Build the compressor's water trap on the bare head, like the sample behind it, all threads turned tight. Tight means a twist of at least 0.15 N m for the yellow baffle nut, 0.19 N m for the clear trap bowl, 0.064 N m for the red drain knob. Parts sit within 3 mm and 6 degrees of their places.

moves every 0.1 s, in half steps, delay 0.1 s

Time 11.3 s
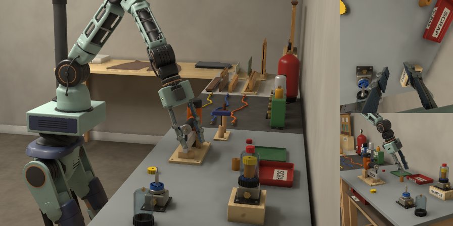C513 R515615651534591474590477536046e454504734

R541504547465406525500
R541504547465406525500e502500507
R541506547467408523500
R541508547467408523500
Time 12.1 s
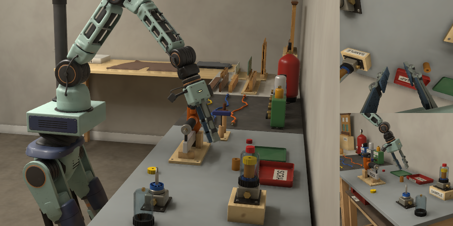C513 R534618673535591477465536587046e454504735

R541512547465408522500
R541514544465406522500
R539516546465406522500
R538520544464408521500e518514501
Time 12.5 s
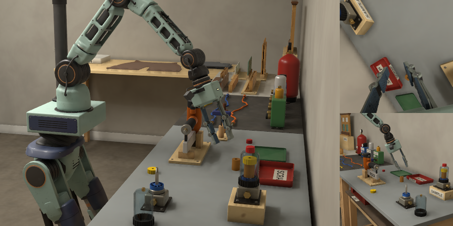C513 R543622683535591478414541531046e457506734

R539520543464406521500
R538526544464406521500
R535530539464408521500
R528534532466414518500
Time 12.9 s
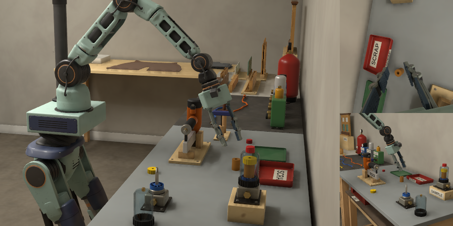C513 R551627692536591478413524457046e461510733

R525534526471422516500
R515528517478442512500
R509522511485460507500
R503512506492480503500
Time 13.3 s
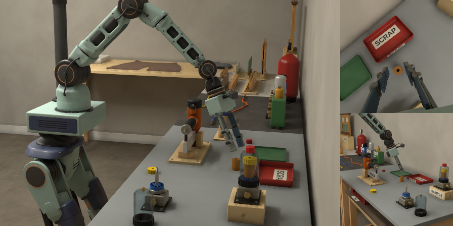C513 R556633697536591479446502416046e465514730

hold
hold
hold
R500508500
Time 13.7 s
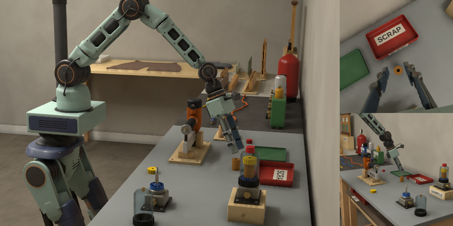C513 R556634698537591479451500413046e465514730

R499518501
R500532500
R500544500
R500548500
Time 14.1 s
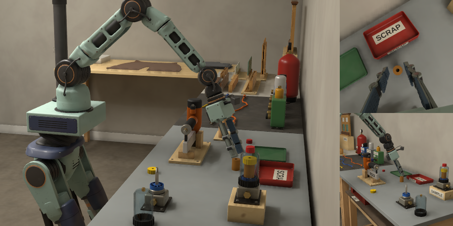C513 R556641698537591479450500413046e468517730

R499544499
R499530499
R500518500
R500508500
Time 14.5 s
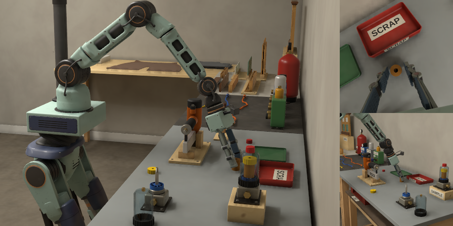C513 R556648698537591479450500413046e471521730

hold
hold
hold
R500500500501500501475
hold
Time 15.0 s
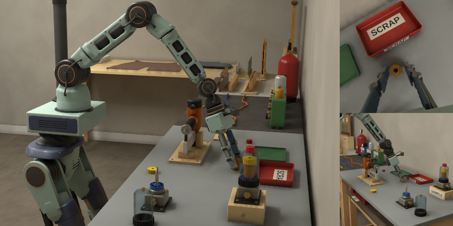C513 R556648697537591479451500413046e471521730

hold
hold
hold
R500498500
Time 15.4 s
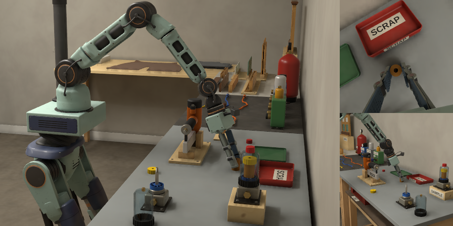C513 R556648697536591479450500413029e471521729

R500492500
R499480499500502500490
R493460493500506500500e483476512
R487442488500510500500
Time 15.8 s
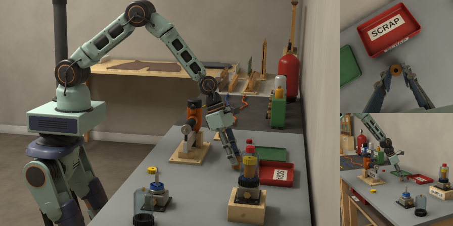C513 R555644697536591479449500414029e469519730

R477428478500514500500
R467420463500518500500
R454424450500520500500
R443432441500522500500
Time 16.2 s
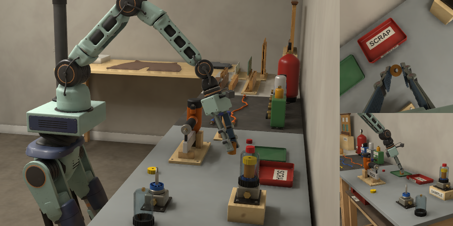C513 R548628690534591474438500421029e460509731

R438444432500524500500
R435454429500524503500
R432462427500522503500
R429466424500522500500
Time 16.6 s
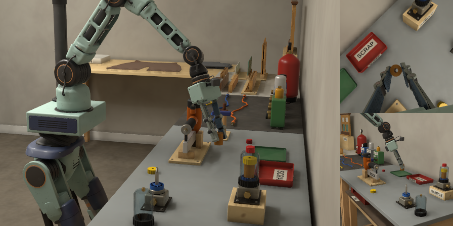C513 R534617674528591469426500433029e450503729

R427472423500522500500
R427476423499522501500
R426482421499522501500e477492492
R426486421500522500500e481494491
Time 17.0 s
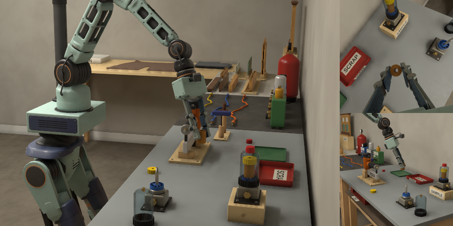C513 R517611657523591465415500447029e443500727

R427488420500522500500
R427494423499522501500
R426500421499522501500
R426506421500522500500
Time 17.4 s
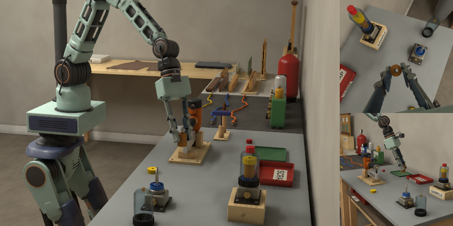C513 R501610640516591461408500461029e439499722

R438512432500520500500
R446516443499518501500
R464516463499512501500
R478514476499506499500
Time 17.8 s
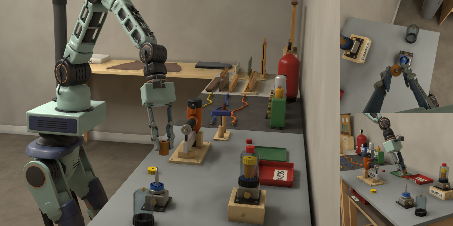C513 R490613629511591460404500473029e439501717

R490508490499504499500
hold
hold
hold
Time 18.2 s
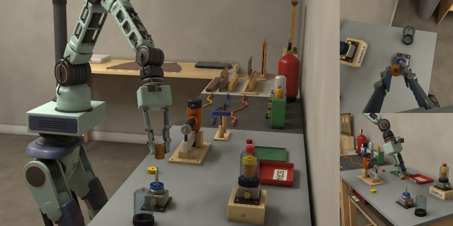C513 R488614627511591459403500475029e439502716

R498498493
R497498483
R494500475501498501500
R492500470
